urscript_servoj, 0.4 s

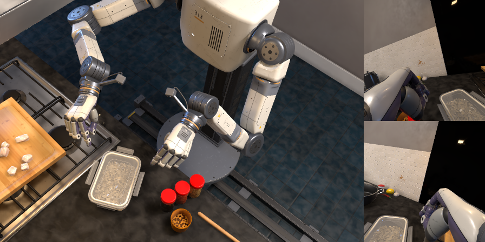R joints 64 33 -60 100 29 -42 66, 676 -11 187, 40 55 -73, 84 10 54, 0, tips 21 44 81, 18 48 125, 6 44 74, -10 41 66, -22 39 59. L joints 26 14 -17 129 -10 -82 49, 591 175 182, 65 -18 -74, -73 -42 -54, 0, tips 21 -45 80, 17 -47 124, 6 -44 74, -10 -40 66, -22 -39 60. Torso joints 711. Camera 1027 523 1238, -47 -30 -83, -64 76 9
servoj([1.1154, 0.5697, -1.0519, 1.7473, 0.5076, -0.7396, 1.1576]) # right
rq_move(255) # right
set_thumb([0.021, 0.044, 0.081]) # right
set_index([0.018, 0.048, 0.125]) # right
set_middle([0.006, 0.044, 0.074]) # right
set_ring([-0.010, 0.041, 0.066]) # right
set_little([-0.022, 0.039, 0.059]) # right
servoj([0.4545, 0.2365, -0.3012, 2.2529, -0.1741, -1.4302, 0.8639]) # left
rq_move(255) # left
set_thumb([0.021, -0.045, 0.080]) # left
set_index([0.017, -0.047, 0.124]) # left
set_middle([0.006, -0.044, 0.074]) # left
set_ring([-0.010, -0.040, 0.066]) # left
set_little([-0.022, -0.039, 0.060]) # left
set_torso([0.711])

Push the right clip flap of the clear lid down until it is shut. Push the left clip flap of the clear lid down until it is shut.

servoj([1.1505, 0.5544, -1.1491, 1.6724, 0.5564, -0.6544, 1.0038]) # right
set_middle([0.006, 0.044, 0.075]) # right
servoj([0.4665, 0.2159, -0.4069, 2.1789, -0.3055, -1.4557, 0.8586]) # left
set_index([0.017, -0.048, 0.125]) # left
set_middle([0.006, -0.043, 0.075]) # left
set_ring([-0.010, -0.040, 0.067]) # left
